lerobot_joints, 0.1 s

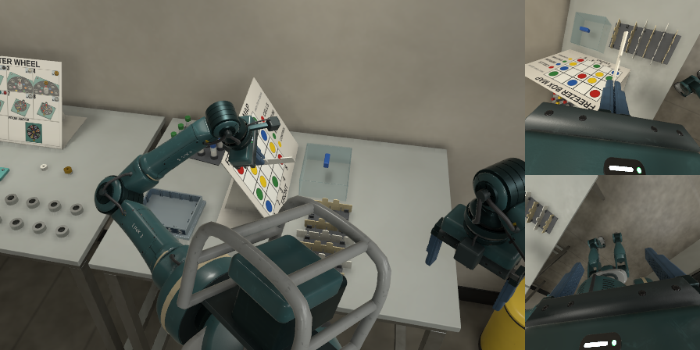R joints 135 33 -83 94 -46 115 -106, 328 -128 447, 0 0 -100, 0 -100 0, 110. L joints 95 89 -55 119 -89 99 -24, 386 419 331, 51 5 -86, -67 -60 -44, 1. Torso joints 408. Base. Camera -228 -261 1122, 50 54 -68, 72 -69 -2
{"right_j1.pos": 134.7, "right_j2.pos": 32.8, "right_j3.pos": -82.8, "right_j4.pos": 94.2, "right_j5.pos": -46.5, "right_j6.pos": 115.0, "right_j7.pos": -106.0, "right_grip.pos": 100, "left_j1.pos": 94.6, "left_j2.pos": 88.9, "left_j3.pos": -55.2, "left_j4.pos": 118.7, "left_j5.pos": -88.7, "left_j6.pos": 99.3, "left_j7.pos": -23.8, "left_grip.pos": 1, "t1.pos": 407.9, "forward.pos": 0.0, "left.pos": 0.0, "turn_left.pos": 0.0}

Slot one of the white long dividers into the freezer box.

{"right_j1.pos": 134.7, "right_j2.pos": 32.8, "right_j3.pos": -82.8, "right_j4.pos": 94.2, "right_j5.pos": -46.5, "right_j6.pos": 115.0, "right_j7.pos": -106.0, "right_grip.pos": 100, "left_j1.pos": 94.7, "left_j2.pos": 96.3, "left_j3.pos": -54.2, "left_j4.pos": 119.4, "left_j5.pos": -85.3, "left_j6.pos": 98.3, "left_j7.pos": -29.3, "left_grip.pos": 0, "t1.pos": 407.9, "forward.pos": -0.2, "left.pos": 0.1, "turn_left.pos": 0.0}
